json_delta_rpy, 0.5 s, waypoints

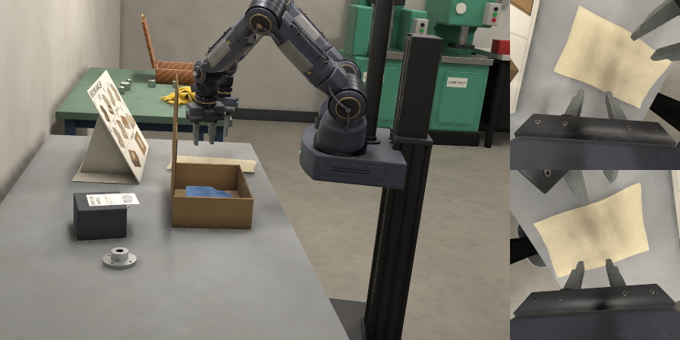R 458 -31 903, 2 10 -100, 100 -9 1, 40. L 482 94 902, 2 -15 -99, -88 -48 5, 40. Base. Camera 157 2003 1392, 8 -96 -28, -99 -10 8

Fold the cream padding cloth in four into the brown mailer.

{"right": {"position": {"x": 27.2, "y": -13.8, "z": 4.4}, "rotation": {"roll": 2.9, "pitch": 0.2, "yaw": 17.2}}, "left": {"position": {"x": -17.6, "y": -33.7, "z": 4.7}, "rotation": {"roll": 1.5, "pitch": -2.3, "yaw": -16.6}}, "base": {"forward": 0.0, "left": -0.1, "turn_left": 0.0}}
